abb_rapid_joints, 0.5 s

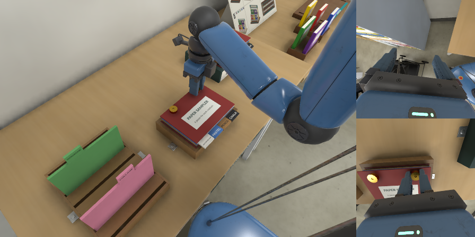R joints 40 -10 116 0 -106 163, 301 -403 87, 0 0 -100, -40 -92 0, 22. L joints 17 -20 143 0 -83 128, 405 316 241, 62 19 -76, -40 -76 -51, 94. Torso joints 807. Base. Camera 270 107 611, 10 -58 -81, -98 -19 2
T_ROB_R: MoveAbsJ [40.3,-9.9,116.0,0.0,-106.1,163.4], vmax, fine, tool0;
T_ROB_R: g_MoveTo 22.2;
T_ROB_L: MoveAbsJ [16.9,-20.0,143.4,-0.3,-83.2,127.6], vmax, fine, tool0;
T_ROB_L: g_MoveTo 94.0;
Set_torso [807.4];
Set_base [0.0,0.0,0.0];

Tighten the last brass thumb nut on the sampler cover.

T_ROB_R: MoveAbsJ [40.3,-9.8,116.1,0.0,-106.2,163.9], vmax, fine, tool0;
T_ROB_R: g_MoveTo 35.2;
Set_base [-0.1,0.1,0.0];
